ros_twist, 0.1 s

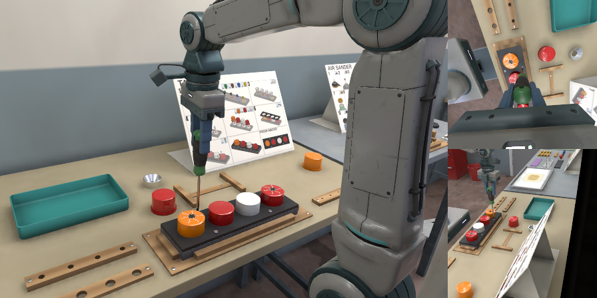R 446 33 1073, 0 -1 -100, 99 -12 0, 31. Base. Camera -117 388 1351, 74 -55 -40, -57 -82 6

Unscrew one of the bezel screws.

twist: {linear: {x: 0.000, y: 0.000, z: 0.000}, angular: {x: -0.02, y: 0.00, z: 2.20}}
gripper: {position: 0.000}
cmd_vel: {linear: {x: 0.000, y: 0.000}, angular: {z: 0.00}}
